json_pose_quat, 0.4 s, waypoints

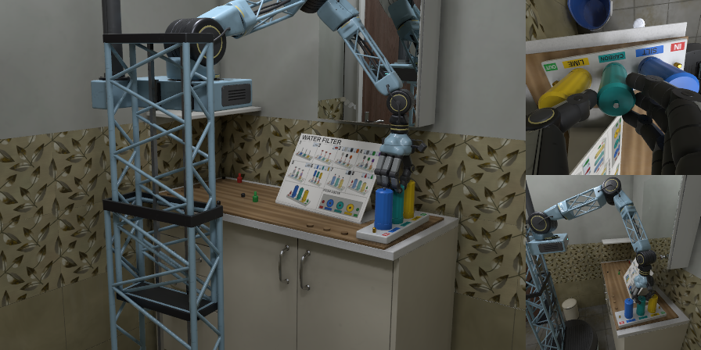R 609 -403 1027, -1 0 -100, -97 26 1, 50, tips 0 -34 176, 30 25 177, 0 39 179, -30 26 177. Base. Camera -1356 -1179 1493, 81 54 -20, 56 -83 0
{"arm": {"position": [0.609, -0.403, 1.027], "rotation": [0.001, 0.609, -0.793, -0.003], "gripper": 0.050, "thumb": [0.000, -0.034, 0.176], "index": [0.030, 0.025, 0.177], "middle": [0.000, 0.039, 0.179], "ring": [-0.030, 0.026, 0.177]}, "base": [0.000, 0.000, 0.000]}

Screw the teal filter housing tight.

{"arm": {"position": [0.606, -0.402, 1.041], "rotation": [-0.001, 0.693, -0.721, -0.003], "gripper": 0.053, "thumb": [0.000, -0.036, 0.175], "index": [0.030, 0.027, 0.177], "middle": [0.000, 0.041, 0.179], "ring": [-0.030, 0.028, 0.177]}}
